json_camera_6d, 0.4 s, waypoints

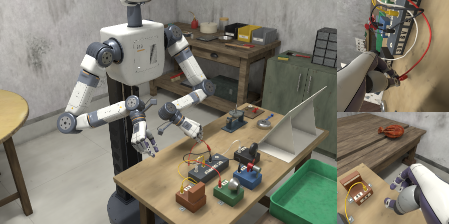R -59 166 1324, 56 81 19, -34 43 -83, 11, tips 15 28 124, 15 66 125, 6 44 74, -10 40 66, -22 39 60. L 153 140 1608, 52 49 70, -62 -35 70, 0, tips 18 -43 126, 21 -55 127, 7 -45 63, -10 -43 56, -22 -42 51. Base. Camera 937, -2 -89 -46
{"right": {"position": [-0.059, 0.166, 1.324], "rotation": [0.753, -0.404, -0.519, -0.344, 0.432, -0.834], "gripper": 0.011, "thumb": [0.015, 0.028, 0.124], "index": [0.015, 0.066, 0.125], "middle": [0.006, 0.044, 0.074], "ring": [-0.010, 0.040, 0.066], "little": [-0.022, 0.039, 0.060]}, "left": {"position": [0.153, 0.140, 1.608], "rotation": [-0.585, 0.801, -0.124, -0.624, -0.348, 0.700], "gripper": 0.000, "thumb": [0.018, -0.043, 0.126], "index": [0.021, -0.055, 0.127], "middle": [0.007, -0.045, 0.063], "ring": [-0.010, -0.043, 0.056], "little": [-0.022, -0.042, 0.051]}, "base": [0.000, 0.000, 0.000]}

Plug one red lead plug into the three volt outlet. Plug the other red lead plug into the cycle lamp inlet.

{"right": {"position": [-0.059, 0.166, 1.324], "rotation": [0.753, -0.405, -0.519, -0.343, 0.432, -0.834], "gripper": 0.011, "thumb": [0.015, 0.028, 0.125], "index": [0.014, 0.066, 0.125], "middle": [0.006, 0.044, 0.074], "ring": [-0.010, 0.040, 0.065], "little": [-0.021, 0.039, 0.060]}, "left": {"position": [0.125, 0.184, 1.608], "rotation": [-0.542, 0.835, -0.089, -0.637, -0.341, 0.691], "gripper": 0.000, "thumb": [0.017, -0.065, 0.117], "index": [0.019, -0.035, 0.118], "middle": [0.007, -0.045, 0.063], "ring": [-0.010, -0.043, 0.056], "little": [-0.021, -0.042, 0.051]}, "base": [0.000, 0.000, 0.000]}
